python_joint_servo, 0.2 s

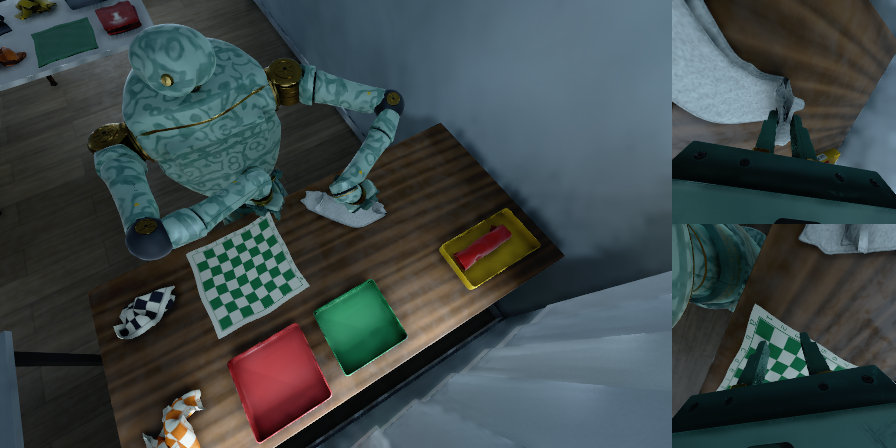R joints 108 3 -108 119 -117 84 -43, 309 31 98, -1 1 -100, 71 70 0, 44. L joints 90 56 -101 118 110 -134 115, 428 360 77, 0 55 -83, -1 83 55, 19. Torso joints 256. Base. Camera 814 -3 1005, -37 21 -91, 50 87 0
right.servo_j([1.880, 0.046, -1.890, 2.073, -2.037, 1.461, -0.757])
right.gripper.move(0.044)
left.servo_j([1.575, 0.973, -1.762, 2.058, 1.927, -2.341, 2.005])
left.gripper.move(0.019)
torso.move(0.256)
base.move(0.000, 0.000, 0.000)

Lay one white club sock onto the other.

right.gripper.move(0.043)
left.servo_j([1.521, 1.075, -1.645, 2.072, 1.870, -2.190, 1.805])
